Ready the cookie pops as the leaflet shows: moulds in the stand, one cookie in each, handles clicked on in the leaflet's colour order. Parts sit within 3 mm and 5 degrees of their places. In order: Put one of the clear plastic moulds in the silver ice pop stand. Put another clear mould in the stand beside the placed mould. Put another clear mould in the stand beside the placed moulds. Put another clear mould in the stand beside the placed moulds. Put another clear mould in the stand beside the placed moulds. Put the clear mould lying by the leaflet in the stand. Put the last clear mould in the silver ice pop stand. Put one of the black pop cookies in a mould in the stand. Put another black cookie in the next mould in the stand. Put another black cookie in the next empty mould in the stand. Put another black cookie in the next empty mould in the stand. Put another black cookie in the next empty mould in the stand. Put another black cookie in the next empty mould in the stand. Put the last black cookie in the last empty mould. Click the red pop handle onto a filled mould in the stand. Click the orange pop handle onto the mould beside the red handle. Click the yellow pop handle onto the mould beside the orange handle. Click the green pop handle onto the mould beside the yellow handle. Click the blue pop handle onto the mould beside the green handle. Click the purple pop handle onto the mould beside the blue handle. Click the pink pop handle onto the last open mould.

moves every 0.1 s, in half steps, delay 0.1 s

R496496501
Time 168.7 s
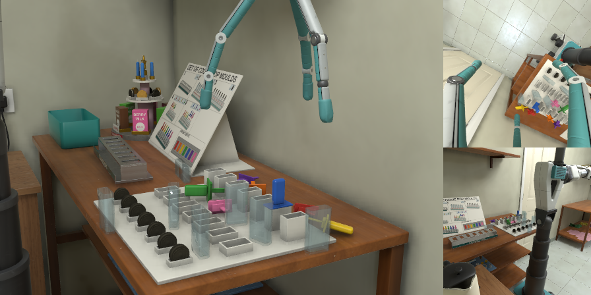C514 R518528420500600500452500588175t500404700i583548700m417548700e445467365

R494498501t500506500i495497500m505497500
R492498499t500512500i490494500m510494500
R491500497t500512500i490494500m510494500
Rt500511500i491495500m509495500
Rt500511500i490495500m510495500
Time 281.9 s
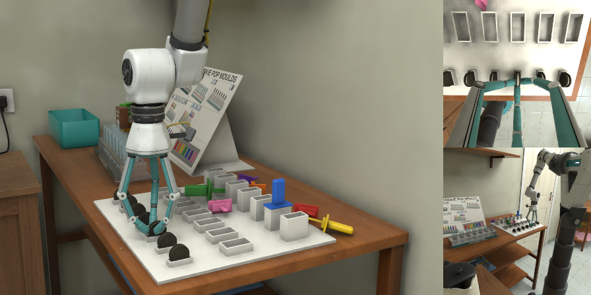C514 R466596478500600500496500400009t500491698i511507699m491506699e489440454

hold
hold
R496488499
R494476501
R494458503
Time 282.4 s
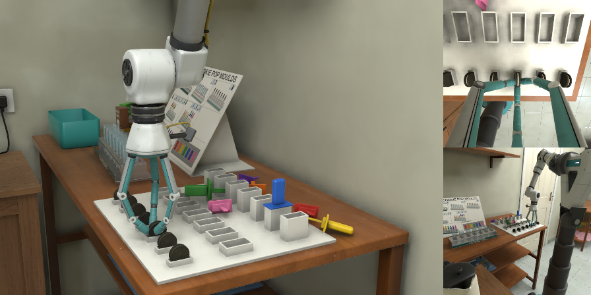C514 R466596478500600500496500400009t500491698i511507699m491506699e489440454

R490442512
R484432535
R473430565
R462434600500502500500
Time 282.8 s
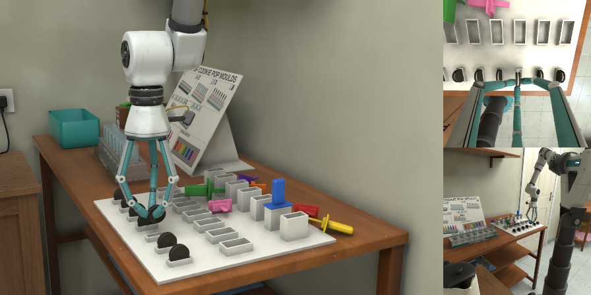C514 R465587480500600500496500400009t500491698i511507699m491506699e486432453

R454436623e506514501
R448438639
R449440642502502500500t500509497i487490494
R447450645
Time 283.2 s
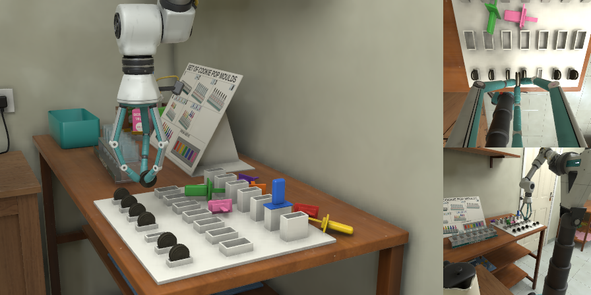C514 R459576500500600500496500400009t500491698i511507699m491506699e486433453

R447462645502502500500
R448476649500502500500
R448486651500504500500
R447494653
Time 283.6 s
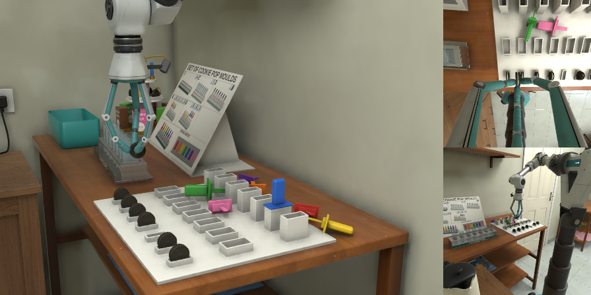C514 R450569525500600500494500400009t500491699i511506699m491506699e492450463

R444498651
R444498651502502498500
R444496651502504498500e468618625
R446496651e455600629
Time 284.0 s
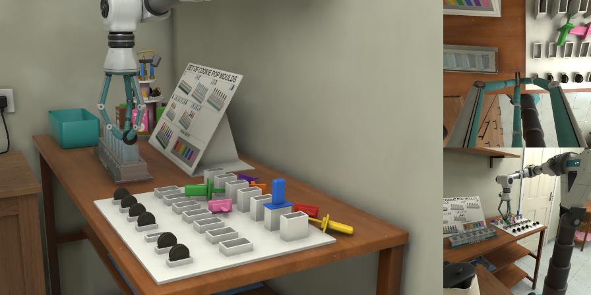C514 R441569552500600500493500400009t500491699i511506699m491506699e492478483

R446498649
R446498649502502500500
R446498649
R446498649
